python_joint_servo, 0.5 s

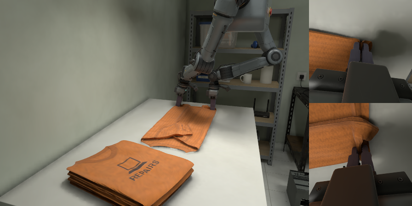R joints -32 4 -30 108 45 -72 -24, 182 -135 17, 0 0 -100, 14 -99 0, 10. L joints 20 -7 -59 61 -7 -72 74, 407 -102 19, 21 3 -98, 14 -99 1, 7. Torso joints 598. Base. Camera -188 1382 459, 45 -86 -26, -89 -46 1
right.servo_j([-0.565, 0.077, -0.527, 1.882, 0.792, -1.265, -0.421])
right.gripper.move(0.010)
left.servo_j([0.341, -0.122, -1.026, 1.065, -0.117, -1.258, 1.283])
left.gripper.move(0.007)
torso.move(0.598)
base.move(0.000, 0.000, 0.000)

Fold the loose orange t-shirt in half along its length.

right.servo_j([-0.570, 0.063, -0.523, 1.873, 0.780, -1.254, -0.418])
right.gripper.move(0.007)
left.servo_j([0.335, -0.108, -1.030, 1.076, -0.111, -1.261, 1.287])
left.gripper.move(0.006)
